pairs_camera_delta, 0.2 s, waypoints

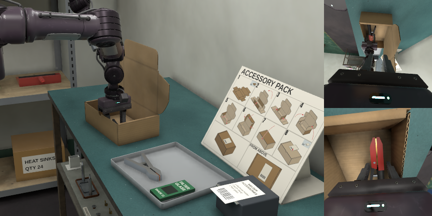R -168 75 1623, -1 94 35, -83 19 -52, 48. L -244 -236 1735, 40 87 -29, 83 -21 51, 30. Base. Camera 660, 1 -94 -35

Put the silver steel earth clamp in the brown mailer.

R: position x=+2 y=-43 z=-17 | L: position x=+0 y=+0 z=+0 rotation rx=+0.1 ry=+0.0 rz=+0.0 | base forward=+0 left=+0 turn_left=+0.0
